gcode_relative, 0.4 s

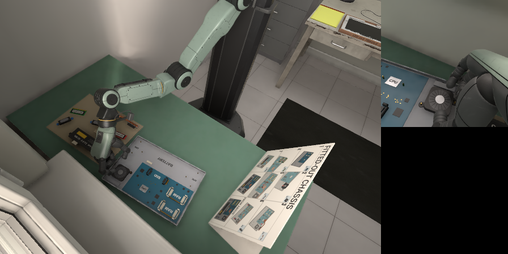R 802 -78 43, 0 41 -91, 100 2 0, 29, tips 21 23 130, 22 90 132, 8 53 90, -13 48 79. Base. Camera 991 291 836, -52 -24 -82, -51 86 7

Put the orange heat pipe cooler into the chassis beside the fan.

G91 G1 X-27.3 Y-38.5 Z11.2 A-5.2 B0.1 C-16.9 S23.5
M100 (thumb) 0.7 2.1 -0.3
M100 (index) 0.7 -3.3 -0.2
